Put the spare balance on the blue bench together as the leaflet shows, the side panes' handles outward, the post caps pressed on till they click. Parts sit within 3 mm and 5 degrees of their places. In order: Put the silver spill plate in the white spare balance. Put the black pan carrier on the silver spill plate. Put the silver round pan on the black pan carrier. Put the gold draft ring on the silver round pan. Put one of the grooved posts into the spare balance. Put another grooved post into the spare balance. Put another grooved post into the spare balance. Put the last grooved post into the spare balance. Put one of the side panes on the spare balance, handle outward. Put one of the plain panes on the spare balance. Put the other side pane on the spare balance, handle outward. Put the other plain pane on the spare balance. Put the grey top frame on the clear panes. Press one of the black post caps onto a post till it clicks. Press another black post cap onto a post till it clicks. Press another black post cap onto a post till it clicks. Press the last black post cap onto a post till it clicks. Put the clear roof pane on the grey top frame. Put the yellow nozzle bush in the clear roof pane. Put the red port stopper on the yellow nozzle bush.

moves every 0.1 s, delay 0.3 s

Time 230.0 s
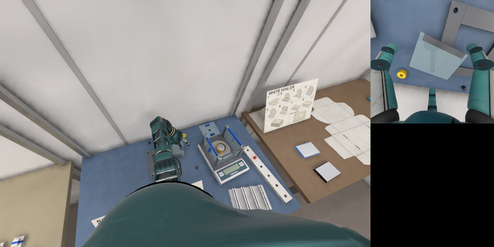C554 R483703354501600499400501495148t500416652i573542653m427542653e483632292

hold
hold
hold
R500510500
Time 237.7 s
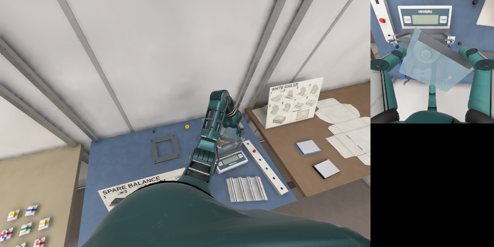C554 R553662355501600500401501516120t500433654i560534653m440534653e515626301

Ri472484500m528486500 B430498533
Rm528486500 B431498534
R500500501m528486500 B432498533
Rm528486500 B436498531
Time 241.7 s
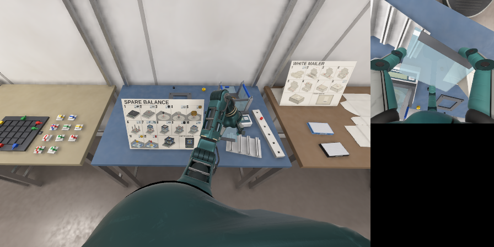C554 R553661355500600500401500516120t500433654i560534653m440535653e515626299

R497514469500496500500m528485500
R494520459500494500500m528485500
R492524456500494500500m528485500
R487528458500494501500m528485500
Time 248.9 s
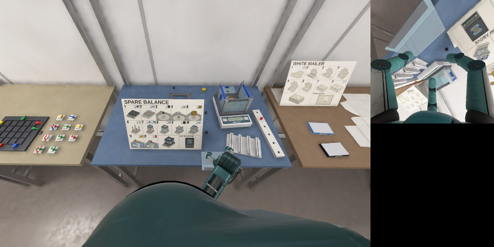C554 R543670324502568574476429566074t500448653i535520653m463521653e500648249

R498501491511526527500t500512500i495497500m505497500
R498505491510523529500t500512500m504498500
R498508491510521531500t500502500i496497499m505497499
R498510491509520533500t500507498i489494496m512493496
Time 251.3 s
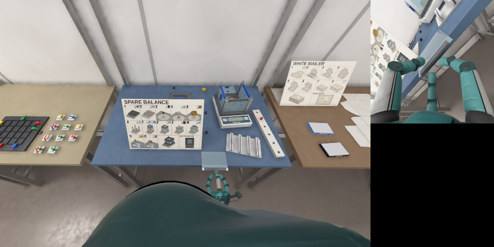C554 R540693306501522598507597478036t500474653i523513653m478513653e496649243

hold
hold
R499502508
R499504516500499500500
R500505518
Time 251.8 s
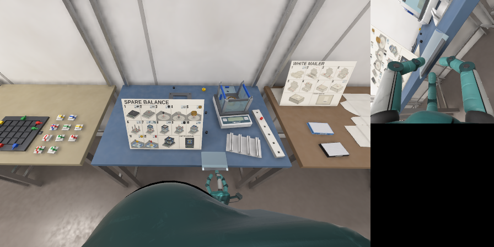C554 R541694306501521598500598479036t500474653i523513653m478513653e497649243

R501504515
R500502508
hold
hold
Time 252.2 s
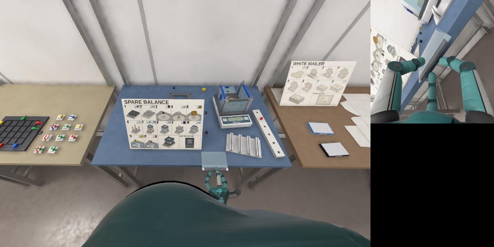C554 R540695312501521598500598479036t500474653i523513653m478513653e500648244

Rt500503500i497498500m503498500
Rt500505500i495497500m505497500
Rt500505500
Rt500505500i495497500m505497500
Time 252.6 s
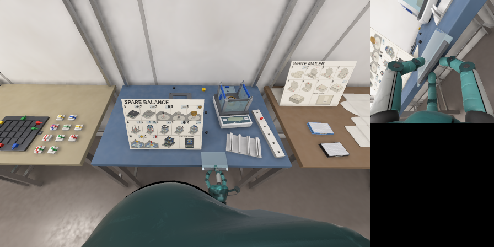C554 R540696314501521598500598479036t500474653i523513653m478513653e501648244

Rt500505500i495497500m505497500
Rt500505500i495497500m505497500
Rt500505500i495497500m505497500
Rt500505500i495497500m505497500
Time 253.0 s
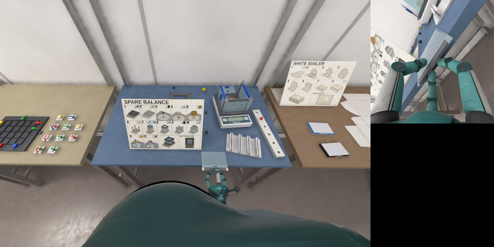C554 R540696314501521598500598479024t500479653i518510653m482510653e501648244

Rt500505500i495497500m506497500
Rt500500499i494497499m506496499
Rt500500499i493496499m507496499
Ri493496499m507496498
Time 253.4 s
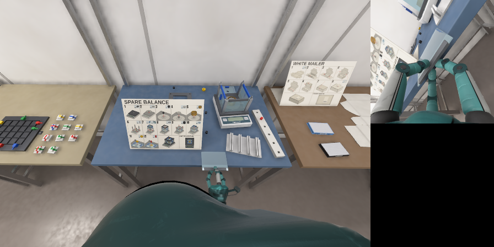C554 R540696314501521598500598479013t500485653i513507653m488507653e501648244

Rt500509496i491495494m510494494
Rt500521489i478487482m523487482
Rt500531481i468481468m533481468
Rt500532479i466480466m535480465
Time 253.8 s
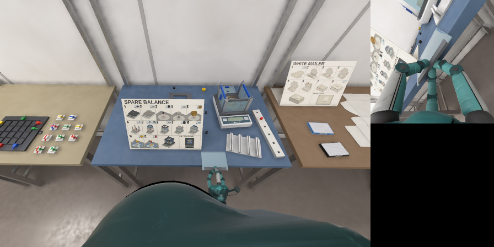C554 R540696314501521598500598479007t500483653i508505654m492504654e501648244

Ri467481467
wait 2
R500493501494500500500
R500485502489500500500
R499479502485500500500
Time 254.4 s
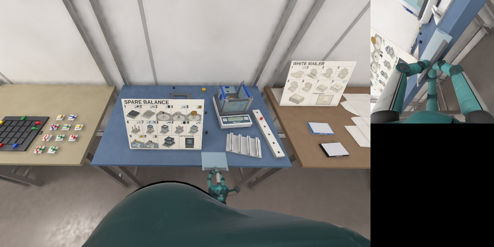C554 R540695314501520598500598480001t500486652i506503651m495503652e501648244

R499476502483500500500
R500475503482500500500
R501476505482501500500
R501477507483501500500
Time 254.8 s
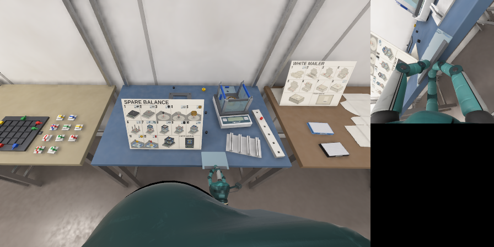C554 R540691314500534594500594466001t500486652i506503651m495503652e489648242

R500477507483500500500
R500477508483500500500
R500478509483500500500m533481467
R500479511483500500500
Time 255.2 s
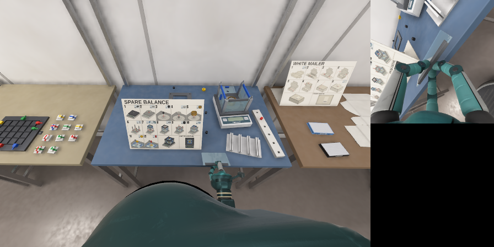C554 R540683315500555583500583445001t500486652i505503651m495503652e480647237

R501480512482500500500
R500481513482500501500
R500483513483500501500
R500484514482500500500
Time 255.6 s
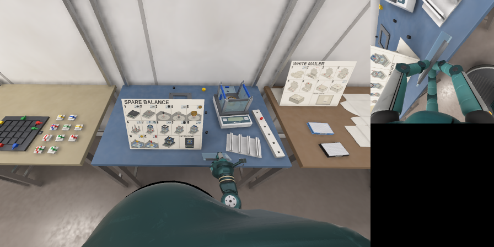C554 R540674319500575566500566425001t500486652i505503651m495503651e484647236

R501484515482501500500
R501485516482501500500
R500487516482500501500
R500487517482500501500
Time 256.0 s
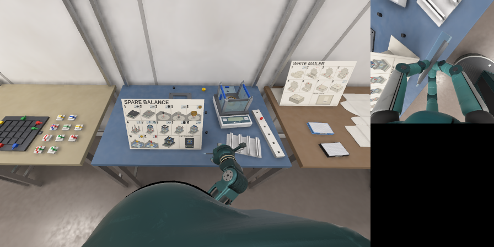C554 R540666324500591541500541409001t500486652i505503651m495503651e496649244

R500488517483500500500
R500491514486500500500
R500493510490500500500
R500496505494500500500
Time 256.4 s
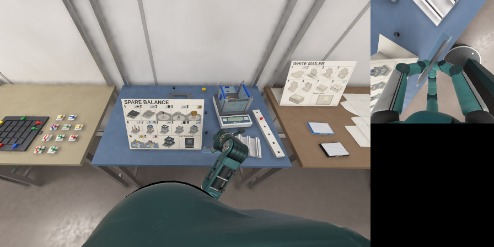C554 R541660331500599516499516401001t500486652i505503651m495503651e509646261

hold
hold
hold
hold
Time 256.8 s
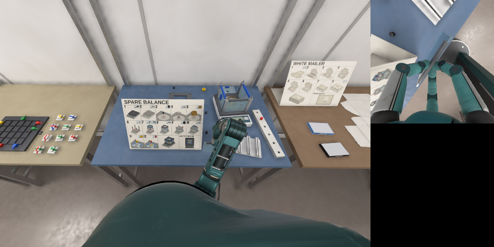C554 R541657335500600500499500400001t500486652i505503651m495503651e514641273

hold
R500496500e500496500
R500489500e500489500
R500481500e500482500
R499475500e501478502
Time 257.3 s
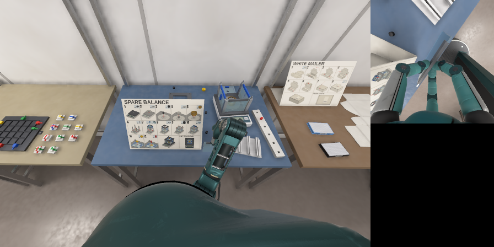C554 R541657335500600500499500400001t500486652i505503651m495503651e514641273

R499473500e502477503
R500475500e501478502
R500478500e501479501
R500481500e500480500
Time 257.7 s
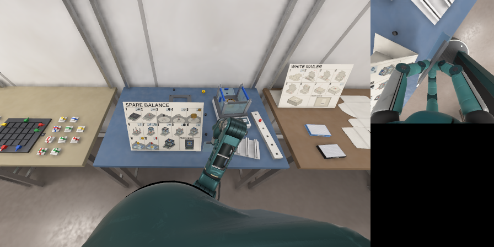C554 R541657335500600500499500400001t500486652i505503651m495503651e514641274

R500481500e500480500
R500480500e500480500
R500483500e499481498
R500490500e498485496
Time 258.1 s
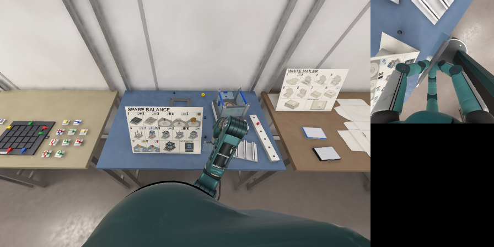C554 R541656335500600500499500400001t500486652i505503651m495503651e515641274

hold
hold
hold
hold
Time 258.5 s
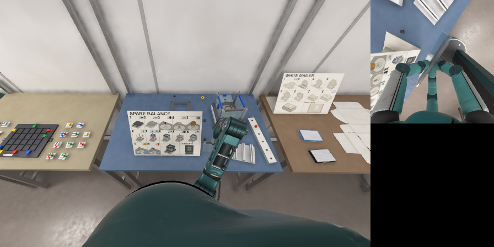C554 R541657335500600500499500400001t500486652i505503651m495503651e514641273

hold
B503500497
B511500490
B522500479
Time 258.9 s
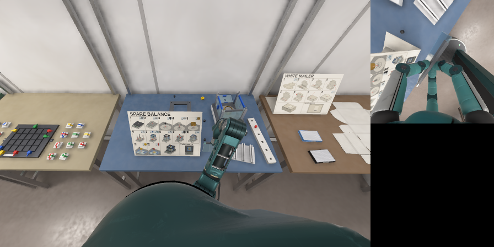C554 R541658335500600500499500400001t500486652i505503651m495503651e514641273

B533499469
B543498459
R500501504 B552498452
B558497447
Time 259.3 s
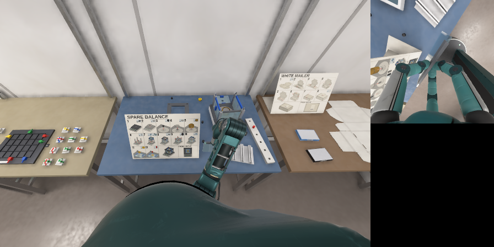C554 R541657335500600500499500400001t500486652i505503651m495503651e514641273

R501500501 B563497441
B567496438
B568496438
B567496439
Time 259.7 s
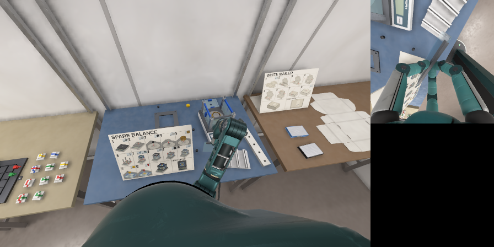C554 R541657335500600500499500400001t500486652i505503651m495503651e515641273

B564496442
B560497445
B554497452
B546498459
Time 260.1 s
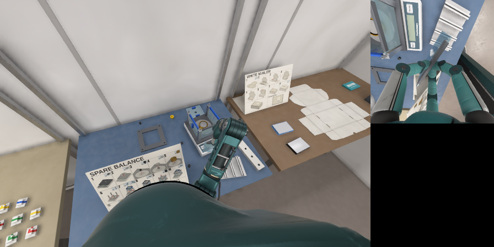C554 R541657334500600500499500400001t500486652i505503651m495503651e515641273

B537498467
B526499477
B515499487
R499498497
